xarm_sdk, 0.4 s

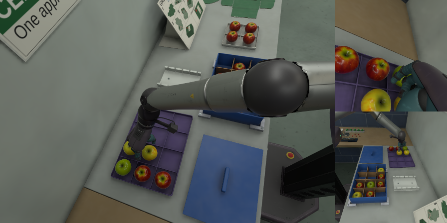R 687 226 83, 1 1 -100, 35 94 1, 46, tips 15 5 125, 15 89 125, 6 43 74, -10 40 66, -21 39 59. Base. Camera 451 376 770, 27 -42 -87, -94 -33 -13
arm.set_servo_cartesian([686.9, 226.0, 83.5, 179.2, 0.0, 159.3])
arm.set_gripper_position(406)
arm.move_thumb(15.3, 5.2, 124.6)
arm.move_index(15.2, 88.7, 125.5)
arm.move_middle(6.1, 43.2, 73.9)
arm.move_ring(-9.8, 40.1, 66.2)
arm.move_little(-21.2, 39.3, 59.2)
base.move(0.0, 0.0, 0.0)

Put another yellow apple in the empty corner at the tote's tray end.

arm.set_servo_cartesian([686.3, 226.3, 79.5, 179.0, 0.2, 159.3])
arm.set_gripper_position(409)
arm.move_thumb(15.3, 5.1, 124.6)
arm.move_index(15.3, 88.9, 125.5)
arm.move_middle(6.1, 43.2, 74.0)
arm.move_ring(-9.8, 40.1, 65.6)
arm.move_little(-21.2, 39.2, 59.9)
